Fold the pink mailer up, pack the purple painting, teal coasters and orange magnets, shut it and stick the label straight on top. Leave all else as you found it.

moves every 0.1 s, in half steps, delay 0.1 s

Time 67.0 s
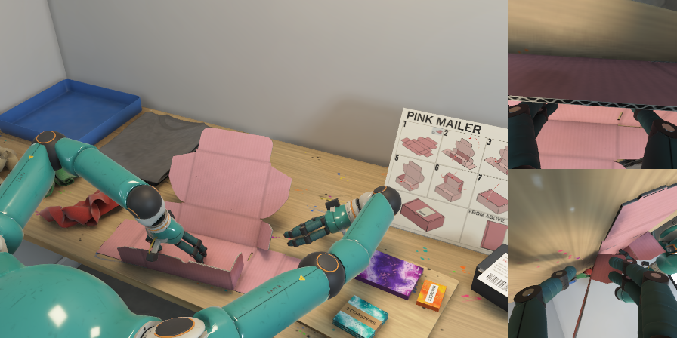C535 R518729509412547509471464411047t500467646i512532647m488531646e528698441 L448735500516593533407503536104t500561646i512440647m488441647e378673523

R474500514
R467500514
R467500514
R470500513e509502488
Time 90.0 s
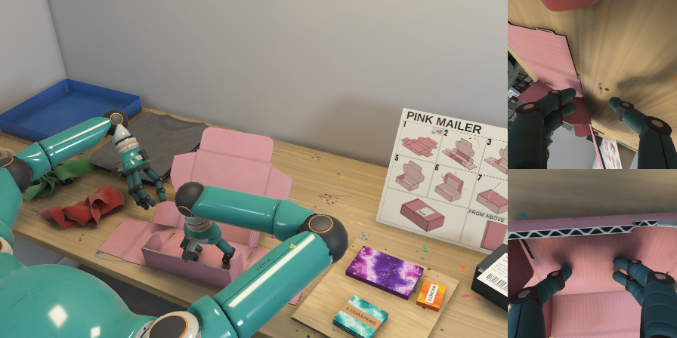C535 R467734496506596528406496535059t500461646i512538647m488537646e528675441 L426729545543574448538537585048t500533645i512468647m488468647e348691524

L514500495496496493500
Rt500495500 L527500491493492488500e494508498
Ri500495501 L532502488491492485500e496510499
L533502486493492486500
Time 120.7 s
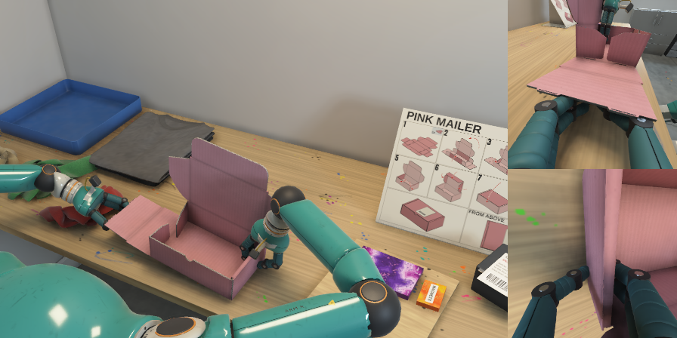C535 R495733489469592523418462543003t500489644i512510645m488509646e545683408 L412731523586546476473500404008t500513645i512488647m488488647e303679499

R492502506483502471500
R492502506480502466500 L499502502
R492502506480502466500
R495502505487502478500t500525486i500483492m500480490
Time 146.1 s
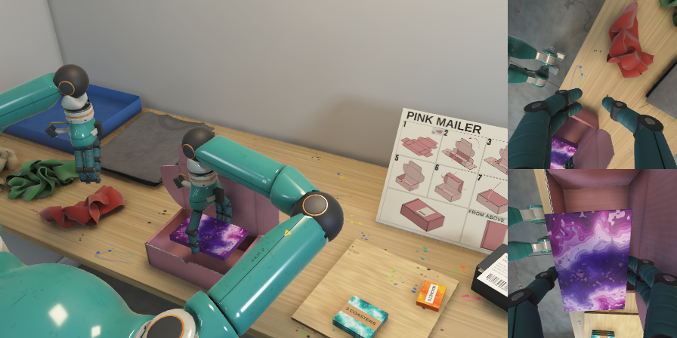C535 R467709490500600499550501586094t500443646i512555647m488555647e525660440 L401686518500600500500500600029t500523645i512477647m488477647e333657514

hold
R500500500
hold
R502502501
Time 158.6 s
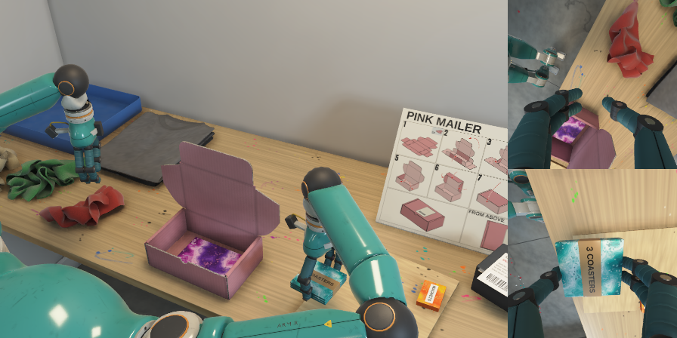C535 R522711456500600500559500581079t500450646i512546647m488546647e544664387 L401686517500600500500500600029t500523645i512477647m488477647e333658514

R395486539502494501500e493486581
R394486541499494502500e489486588
R401492546499494502500e481488596
R410496553
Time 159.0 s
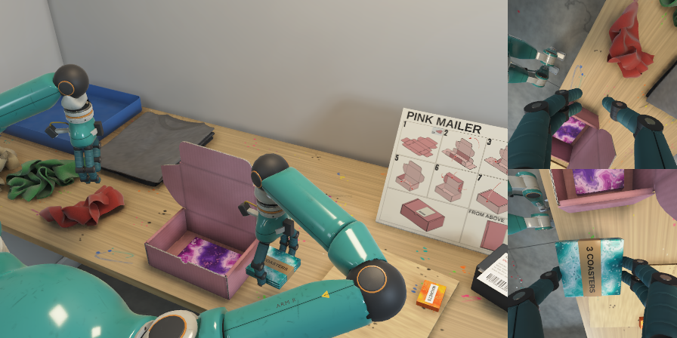C535 R502708463500600500556500583079t500450646i512546647m488546647e543662401 L401686517500600500500500600029t500523645i512477647m488477647e333658514

R416500559501496502500
R422502562501496502500
R424502563500496500500
R424502563e449490586
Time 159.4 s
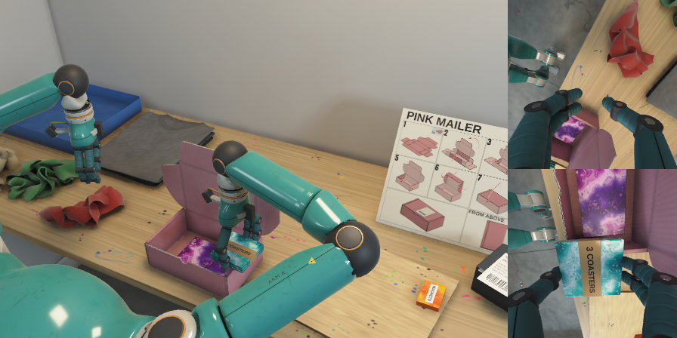C535 R483708475500600500553500585079t500450646i512546647m488546647e536661422 L401686518500600500500500600029t500523645i512477647m488477647e333658514

R422502562502498501500
R424502563501496502500
R424504563
R428502560502498501500
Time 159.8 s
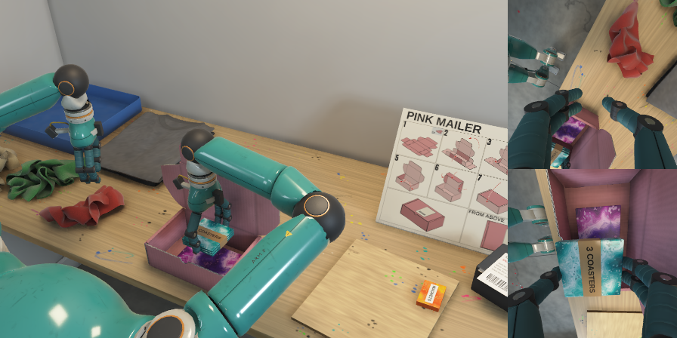C535 R467709489500600499551501586079t500450646i512546647m488546647e524660440 L401686518500600500500500600029t500523645i512477647m488477647e333658514

R455500536
R484500512
hold
hold
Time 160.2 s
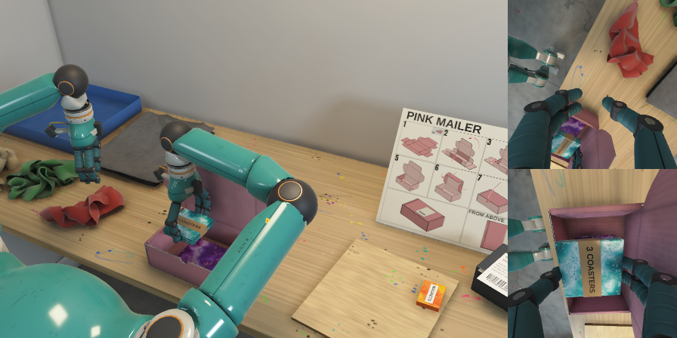C535 R456709497500600500551500586079t500450646i512546647m488546647e515660450 L401686518500600500500500600029t500523645i512477647m488477647e333658514

hold
hold
R500522508
R502546517
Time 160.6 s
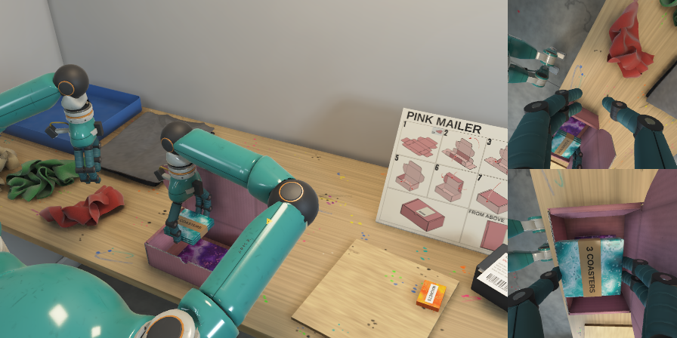C535 R457709497500600500551500586079t500450646i512546647m488546647e515660449 L401686518500600500500500600029t500523645i512477647m488477647e333658514

R502556515e500522508
R500552508
R499550502
R500548500500502500500
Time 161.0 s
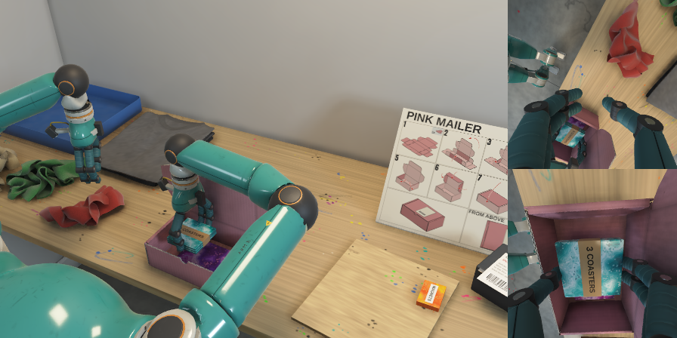C535 R457720500500600500551500586079t500450646i512546647m488546647e515665451 L401686518500600500500500600029t500523645i512477647m488477647e333658514

R500538500
R500530500
R500522500
R500516500
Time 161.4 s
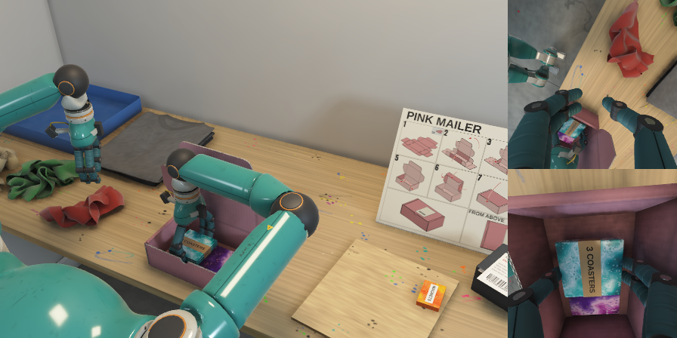C535 R457729500500600500551500586079t500450646i512546647m488546647e516670452 L401686518500600500500500600029t500523645i512477647m488477647e333658514

R500508500
R500504500
hold
hold
R500500500500500500500
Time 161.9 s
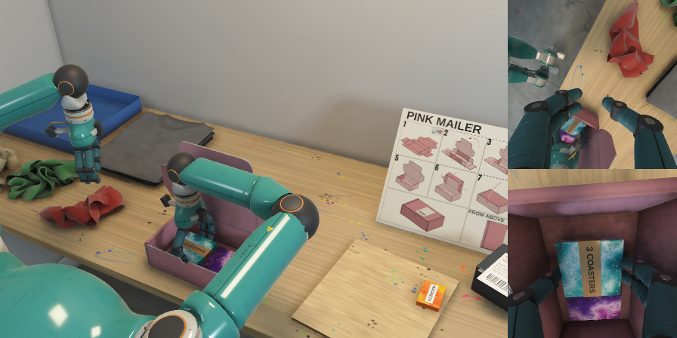C535 R457731500500600501551499586079t500450646i512546647m488546647e516671452 L401686517500600500500500600029t500523645i512477647m488477647e333658514

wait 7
Rt500515499i500487499m500487499
Rt500504500i500496500m500496500
Rt500499500i500501500m500501500
Rt500498500i500503500m500503500
Rt500497500i500504500m500504500
Rt500496500i500504500m500504500
Rt500497500
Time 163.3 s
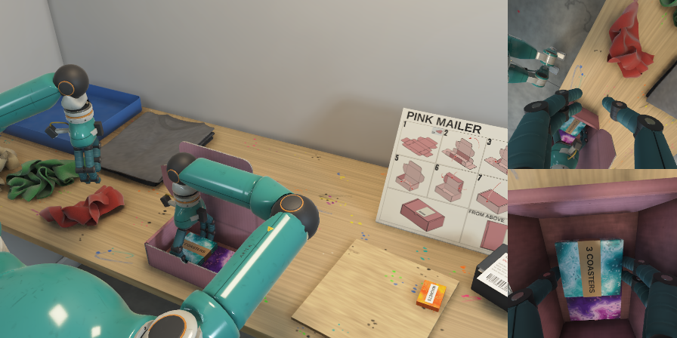C535 R457731500500600501551499586085t500447646i512549647m488549647e516671452 L401686518500600500500500600029t500523645i512477647m488477647e333658514

Rt500499500i500503500m500503500
Rt500501500
hold
R500498500
R500488500
R500476500498500501500
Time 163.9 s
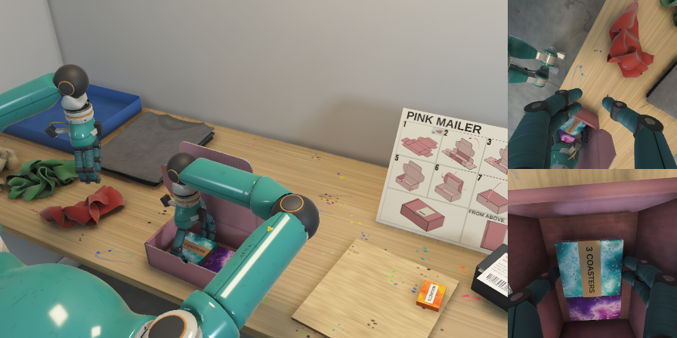C535 R457731500500600501551499586090t500445646i512552647m488552647e516671452 L401686518500600500500500600029t500523645i512477647m488477647e333658514

R500460500
R500448500500500500500
R500434500
R511432490500502500500
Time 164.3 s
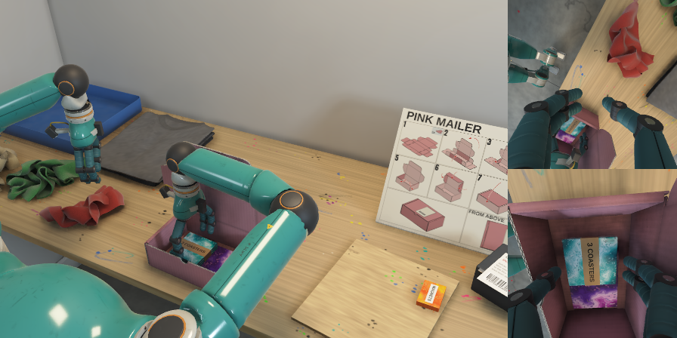C535 R457723500500600500551500586090t500445646i512553647m488552647e515667452 L401686518500600500500500600029t500523645i512477647m488477647e333658514

R546452458500514500500
R583474427500528500500e573476420
R600484410500534500500
R601484407498536499500
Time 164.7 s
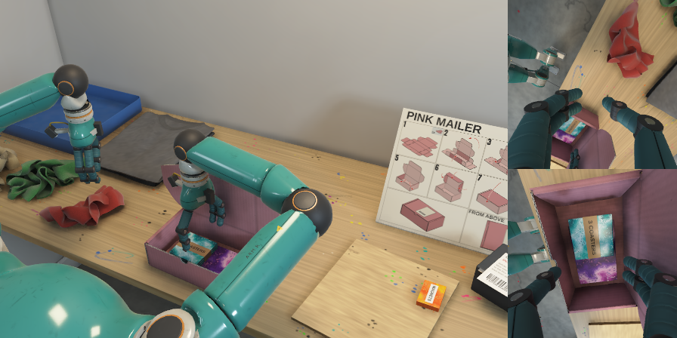C535 R466712492500600500560500580090t500445646i512553647m488553647e523662442 L401686518500600500500500600029t500523645i512477647m488477647e333658514

R599486408498534499500
R601486415498534499500
R608488427499538498500
R616492446498540499500
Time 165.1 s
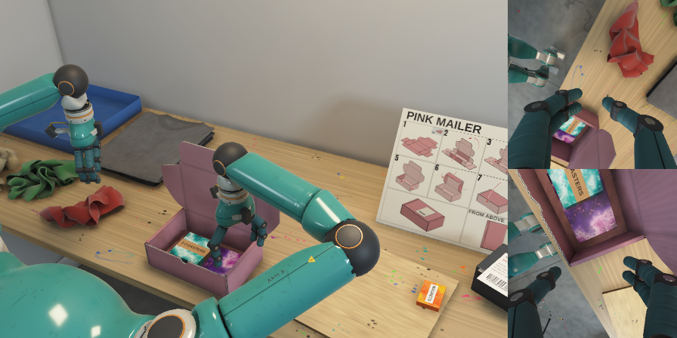C535 R491709470500600501581500559090t500445646i512553647m488553647e541661410 L401686518500600500500500600029t500523645i512477647m488477647e333658514

R622498468498540499500e518504408
R630500484498542499500e511506428
R634500492499544498500e506506444
R634500494499544498500
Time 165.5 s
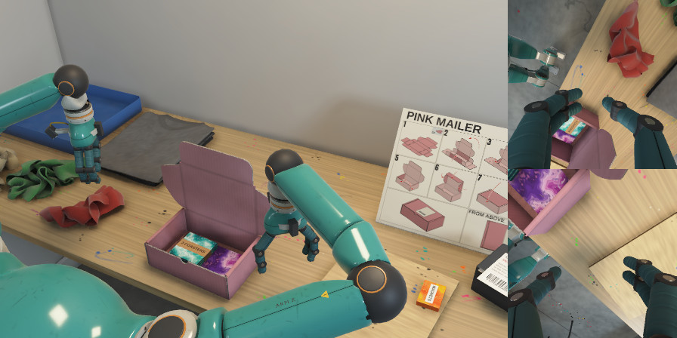C535 R518708464499600500595501531090t500445646i512553647m488553647e544662393 L401686518500600500500500600029t500523645i512477647m488477647e333658514

R632502493499544498500
R634502494500544500500
R635502496501544498500
R635502496501544498500
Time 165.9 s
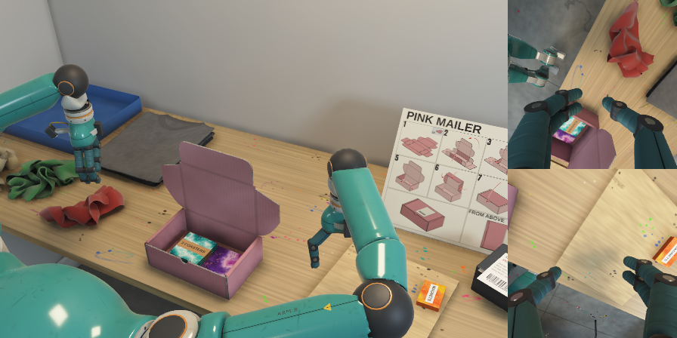C535 R544708463499600500600501503090t500445646i512553647m488553647e544664389 L401686518500600500500500600029t500523645i512477647m488477647e333658514

R633502496501544498500
R632502495501542498500e500502539
R618502498499538498500
R607500501499534498500
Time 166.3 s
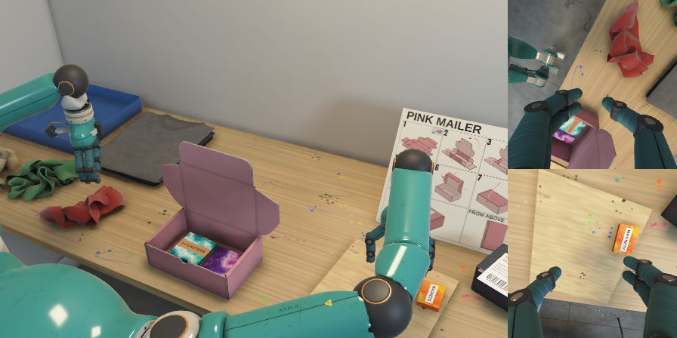C535 R573709462499600500595501470090t500445646i512553647m488553647e545666394 L401686517500600500500500600029t500523645i512477647m488477647e333658514

R579502500501526498500
R539502500
R510500503
R501500504499500498500
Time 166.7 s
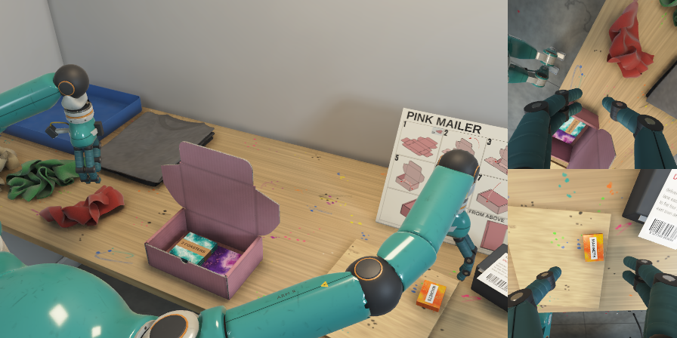C535 R590709461499600500588501453090t500445646i512553647m488553647e544667405 L401686518500600500500500600029t500523645i512477647m488477647e333658514

hold
R499500502
R500514500501502498500t500506500i500495500m500496500
R504542501
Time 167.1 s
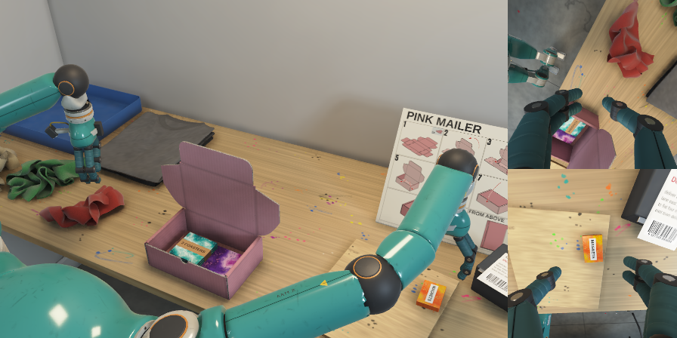C535 R590709461500600499588500453090t500445646i512553647m488553647e543667405 L401686518500600500500500600029t500523645i512477647m488477647e333658514

R506564500500504500500m500496500
R508570500i500495500m500495500
R506560502502504501500i500495500m500495500
R504550501t500501500m500495500
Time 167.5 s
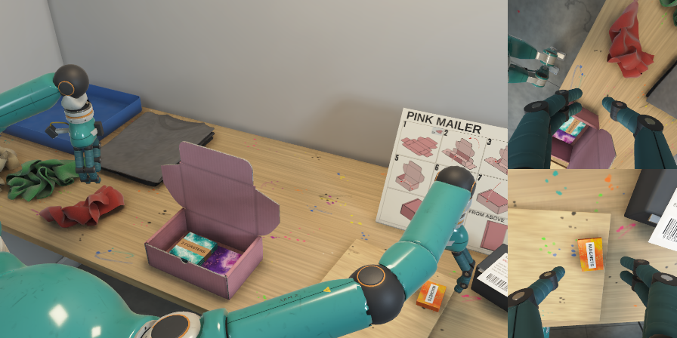C535 R592722462500600500587500450079t500451646i512547647m488547647e545672403 L401686518500600500500500600029t500523645i512477647m488477647e333658514

R502538499t500503500
R500532500t500504500e502504499
R500530500t500499500m500500499
R500528500t500503500i500495500m500496500
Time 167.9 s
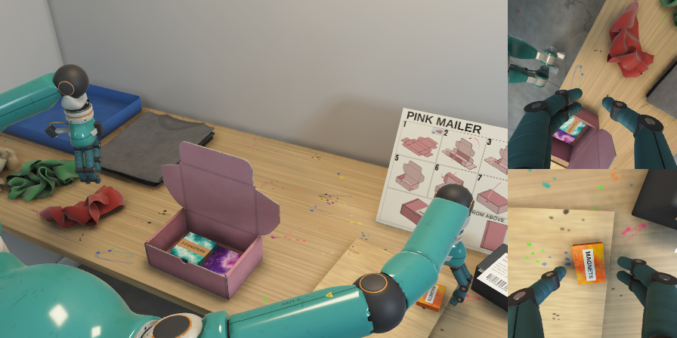C535 R592730462500600500586500449073t500454646i512544647m488544647e546674402 L401686517500600500500500600029t500523645i512477647m488477647e333658514

R500524500t500501500i500499500m500499500
Rt500505500i500497500m500497500
R500506500t500502500i500502500m500502500
R500506500498500499500
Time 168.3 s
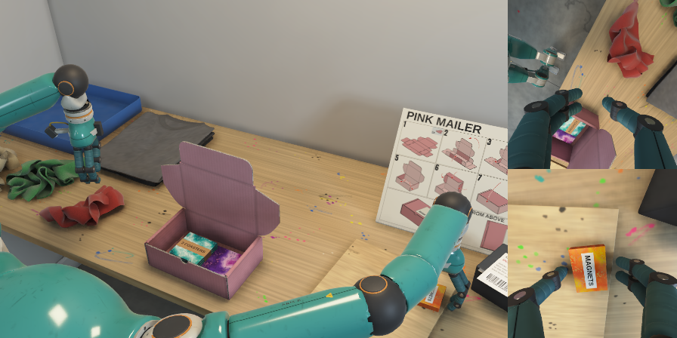C535 R592733462499600501586501449070t500455646i512542647m488542646e546675402 L401686517500600500500500600029t500523645i512477647m488477647e333658514

Rm500502500
R502504499t500508500i500492500m500491500
R502500499t500512500i500488500m500488500
R502498501i500488500m500488500
Rt500512500i500488500m500488500
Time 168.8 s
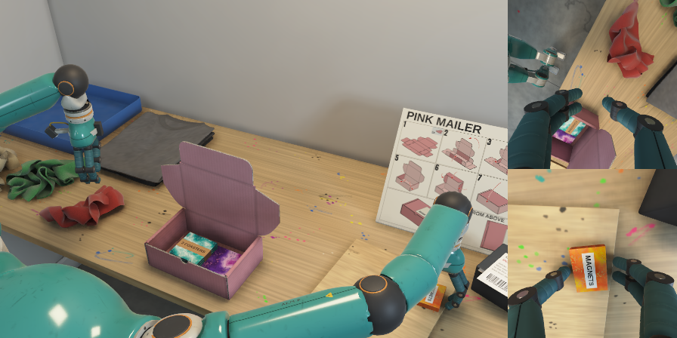C535 R592733462499600500586501449056t500462646i512535647m488535647e546675402 L401686518500600500500500600029t500523645i512477647m488477647e333658514

R500500500t500511500i500495500m500495500
Rt500505500i500500499m500495500
Rt500505499i500494499m500495499
Rt500512496i500488497m500488497
Rt500519494i500482496m500483495
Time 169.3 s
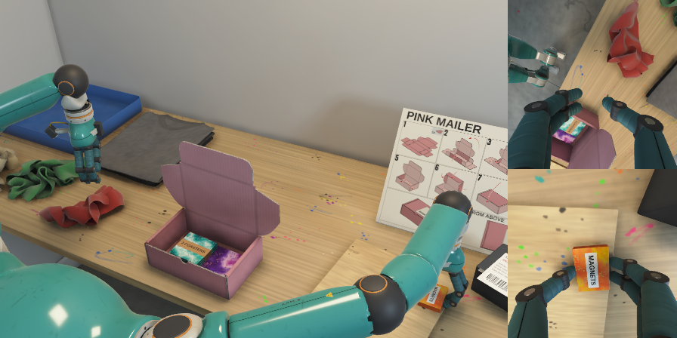C535 R592733462500600500586500449046t500468646i512532647m488531647e546675402 L401686518500600500500500600029t500523645i512477647m488477647e333658514

Rm500483495
Rt500518495i500482496m500481495
Ri500483496
R500494500
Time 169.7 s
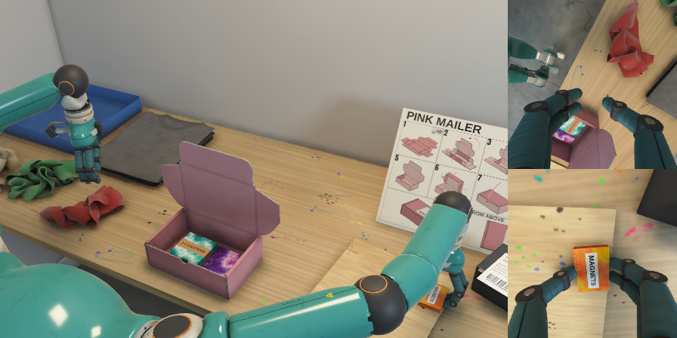C535 R592733461500600500586500449042t500470645i512530647m488530647e546675402 L401686517500600500500500600029t500523645i512477647m488477647e333658514

R500478500
R499458502
R500438500
R492430500500498500500
